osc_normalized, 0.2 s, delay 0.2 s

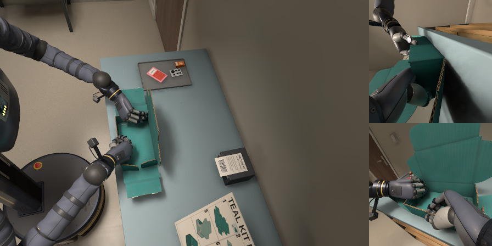R 417 -39 914, -8 76 -64, 99 11 0, 0, tips 15 39 123, 21 52 124, 4 52 124, -13 51 120, -28 51 108. L 524 52 893, 82 -15 -55, 15 99 -6, 0, tips 16 -40 123, 20 -52 125, 5 -52 124, -12 -51 122, -27 -50 109. Camera 429 -511 1873, 24 45 -86, 96 -25 14

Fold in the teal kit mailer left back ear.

[0.000, 0.000, 0.000, 0.000, 0.000, 0.000, 0.89, 0.000, -0.016, 0.002, 0.001, 0.020, 0.001, -0.001, 0.019, 0.001, 0.000, 0.020, 0.001, 0.000, 0.023, 0.000, 0.000, 0.000, 0.000, 0.000, 0.000, 0.000, 1.00, 0.000, 0.000, 0.000, 0.000, 0.000, 0.000, 0.000, 0.000, 0.000, 0.000, 0.000, 0.000, 0.000, 0.000, 0.000]
